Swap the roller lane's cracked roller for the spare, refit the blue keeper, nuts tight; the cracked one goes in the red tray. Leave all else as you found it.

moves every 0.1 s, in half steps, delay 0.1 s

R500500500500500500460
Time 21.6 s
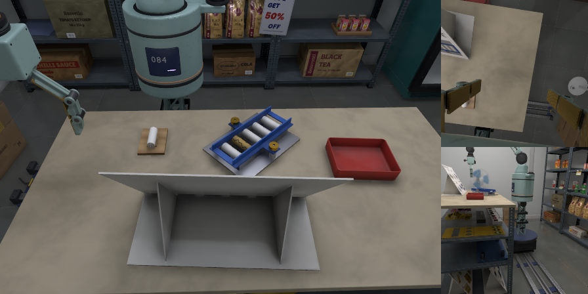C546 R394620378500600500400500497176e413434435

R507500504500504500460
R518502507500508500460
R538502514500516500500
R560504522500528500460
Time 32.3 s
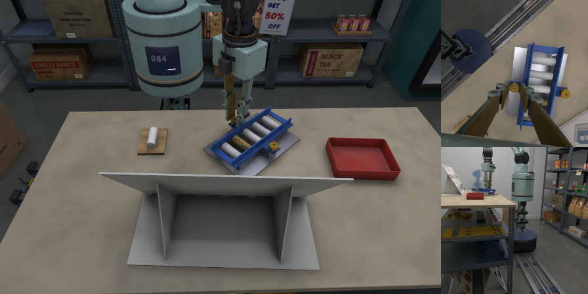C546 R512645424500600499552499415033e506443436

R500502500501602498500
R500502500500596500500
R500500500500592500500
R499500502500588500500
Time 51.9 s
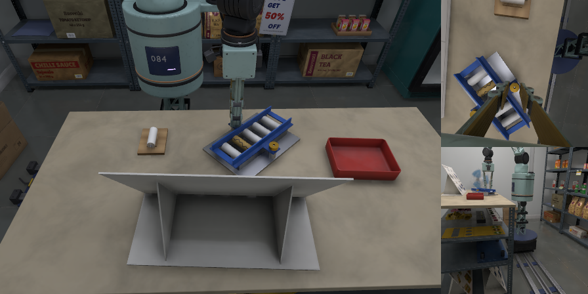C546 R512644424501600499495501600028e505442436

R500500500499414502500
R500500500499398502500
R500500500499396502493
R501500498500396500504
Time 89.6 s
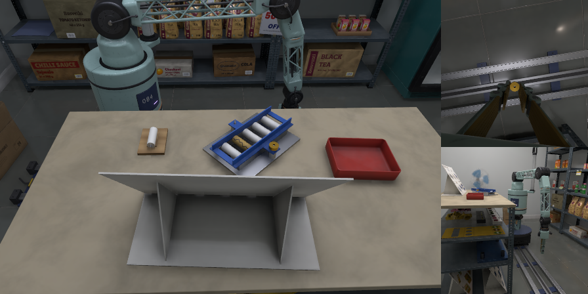C546 R592799558501600500595499469026e560598553

R487378463499532504500
R485370461499534504500
R485368461499534504500
R487368463500534506500
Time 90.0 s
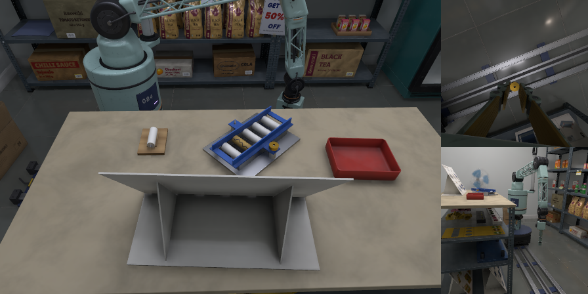C546 R589773550503600500585498448026e556571546

R487368463499534507500
R485370461499536507500
R487368460499536504500
R487368460499534504500
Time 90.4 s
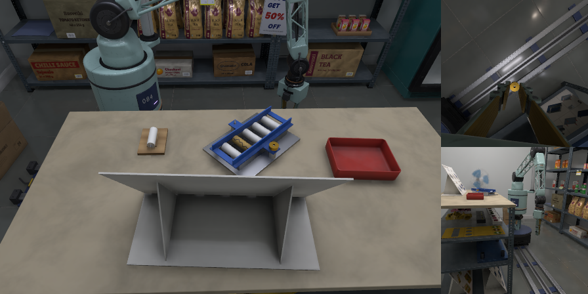C546 R586745542502600500569499427026e546545540

R485368461499534504500
R487370463499534504500
R485368461499536504500
R487368460500536506500
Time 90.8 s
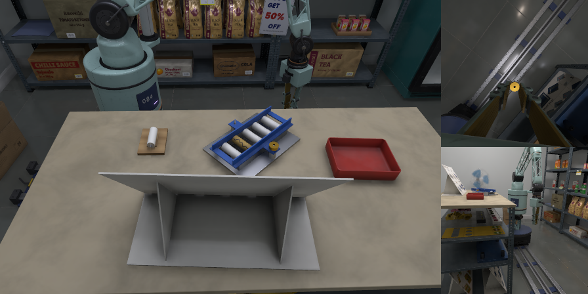C546 R583716533502600500548499412026e533521533

R488368461500534506500
R485368461499534504500
R485368461500534503500
R485370459500534503500
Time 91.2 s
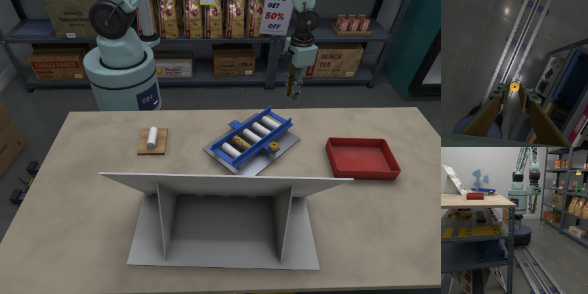C546 R580688525501600500524500403026e516500528

R482372456499536504500
R475374450499536504500
R467378443499534504500
R458386435500534503500
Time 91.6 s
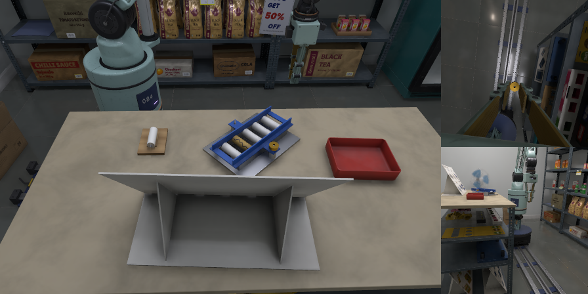C546 R575661515501600500498500400026e497484523

R450396429499536504500
R437410420499538504500
R427424412499540504500
R418440407499542504500
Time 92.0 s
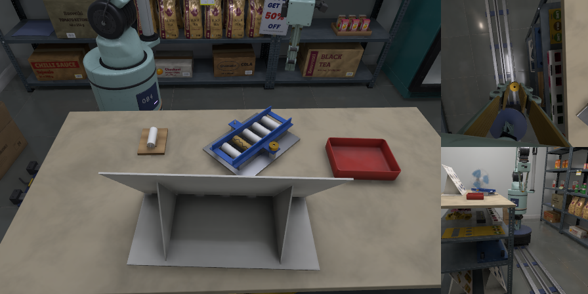C546 R564640499501600501471501404026e477472517

R413454405499544504500
R407474403496544505500
R404486400496544505500
R402498402496544505500
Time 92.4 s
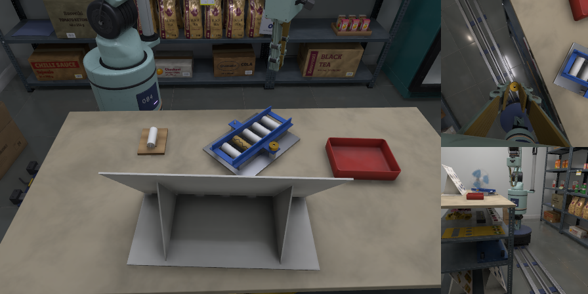C546 R545632479502600501442502418026e462466509

R401504403498544506500
R401508403496544505500
R400506402496542505500
R400506402496544505500
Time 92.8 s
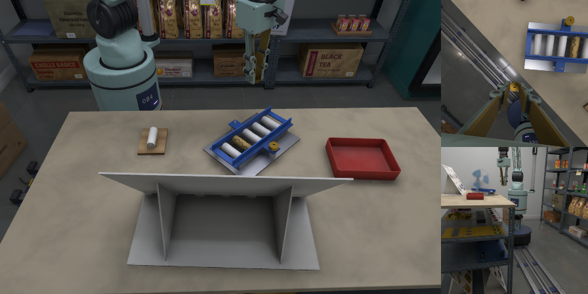C546 R524632458502600502419503441026e451463500

R400508402496544505500
R401510403495544506500
R401508403495544506500
R403512405496542507500
